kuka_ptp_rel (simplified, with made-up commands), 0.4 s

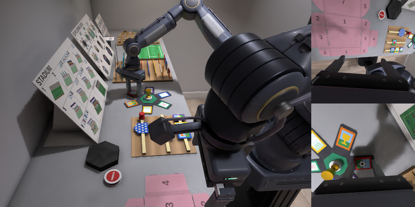R joints 25 43 25 85 -43 61 -38, 530 -298 17, 0 0 -100, 81 -58 0, 49. L joints 20 5 0 84 -5 89 -21, 383 371 254, 0 -26 -97, 0 -97 26, 110. Torso joints 442. Base. Camera 491 612 567, -6 -82 -57, -100 7 1

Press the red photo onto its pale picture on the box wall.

R: PTP_REL {A1 -0.38, A2 0.24, A3 -0.32, A4 -0.09, A5 -0.28, A6 0.21, A7 0.36}
R: GRIP(64.5)
